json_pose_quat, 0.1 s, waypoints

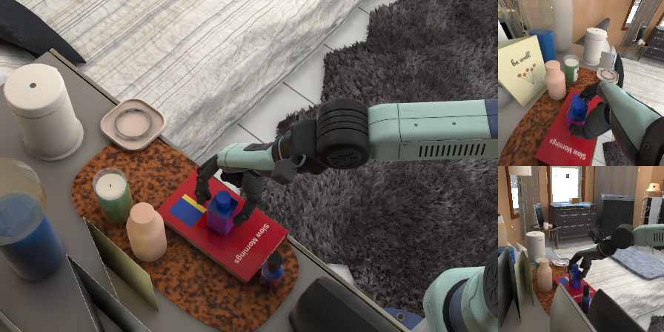R 536 -122 77, 32 38 -87, 77 -64 0, 50, tips 15 14 124, 24 79 125, 7 79 125, -10 40 63, -22 40 58. Camera 576 290 931, -9 -49 -87, -100 8 6
{"arm": {"position": [0.536, -0.122, 0.077], "rotation": [0.108, -0.876, -0.408, -0.234], "gripper": 0.050, "thumb": [0.015, 0.014, 0.124], "index": [0.024, 0.079, 0.125], "middle": [0.007, 0.079, 0.125], "ring": [-0.010, 0.040, 0.063], "little": [-0.022, 0.040, 0.058]}}

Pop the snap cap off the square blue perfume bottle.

{"arm": {"position": [0.536, -0.122, 0.086], "rotation": [0.109, -0.876, -0.407, -0.235], "ring": [-0.010, 0.040, 0.064], "little": [-0.021, 0.039, 0.060]}}
